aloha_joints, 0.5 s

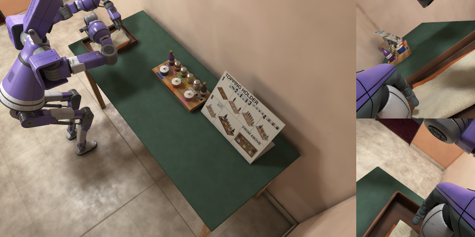R joints 117 15 -80 103 85 -69 -4, 430 121 59, 1 -11 -99, 0 99 -11, 12, tips 15 27 125, 15 66 125, 6 44 74, -10 40 66. L joints 107 30 -56 56 109 -82 -70, 630 115 61, 1 -22 -98, 0 98 -22, 11, tips 15 -28 124, 15 -66 125, 7 -43 74, -10 -40 66. Torso joints 275. Base. Camera 35 -1399 1367, 31 42 -85, 79 -61 -1
[1.875, 0.521, -0.979, 0.979, 1.907, -1.439, -1.220, 0.12, 0.015, -0.028, 0.124, 0.015, -0.066, 0.125, 0.007, -0.043, 0.074, -0.010, -0.040, 0.066, 2.041, 0.256, -1.394, 1.795, 1.476, -1.203, -0.061, 0.13, 0.015, 0.027, 0.125, 0.015, 0.066, 0.125, 0.006, 0.044, 0.074, -0.010, 0.040, 0.066, 0.275, 0.000, 0.000, 0.000]

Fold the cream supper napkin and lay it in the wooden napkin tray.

[1.913, 0.488, -1.053, 1.106, 1.798, -1.414, -1.050, 0.01, 0.015, -0.036, 0.124, 0.016, -0.058, 0.125, 0.007, -0.043, 0.073, -0.010, -0.040, 0.066, 1.982, 0.424, -1.357, 1.891, 1.512, -1.122, -0.152, 0.00, 0.015, 0.039, 0.123, 0.016, 0.055, 0.124, 0.006, 0.044, 0.072, -0.010, 0.040, 0.065, 0.275, 0.000, 0.000, 0.000]
